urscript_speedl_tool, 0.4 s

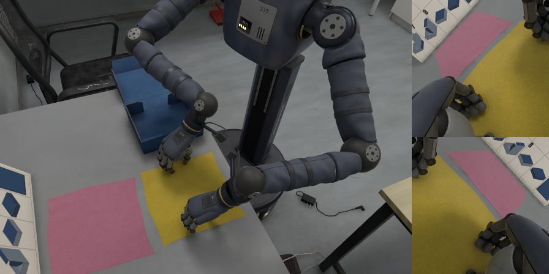R -41 812 551, 0 100 0, -79 0 -61, 34, tips 16 23 124, 21 71 125, 4 71 126, -13 72 122, -28 73 109. L 32 812 380, 0 100 1, 99 0 14, 34, tips 15 -22 124, 21 -72 126, 4 -71 126, -12 -72 122, -28 -73 109. Base. Camera 1633, 4 77 64, 100 -6 0

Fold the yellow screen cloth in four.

speedl(in_tool([0.000, 0.001, 0.010, 0.00, 0.00, 0.00]), a=5) # right
rq_move(166) # right
set_thumb([0.000, 0.000, 0.000]) # right
set_index([0.000, 0.000, 0.000]) # right
set_middle([0.000, 0.000, 0.000]) # right
set_ring([0.000, 0.000, 0.000]) # right
set_little([0.000, 0.000, 0.000]) # right
speedl(in_tool([0.000, -0.002, 0.012, 0.00, 0.00, 0.00]), a=5) # left
rq_move(163) # left
set_thumb([0.000, 0.000, 0.000]) # left
set_index([0.000, 0.000, 0.000]) # left
set_middle([0.000, 0.000, 0.000]) # left
set_ring([0.000, 0.000, 0.000]) # left
set_little([0.000, 0.000, 0.000]) # left
set_base([0.000, 0.000, 0.000])
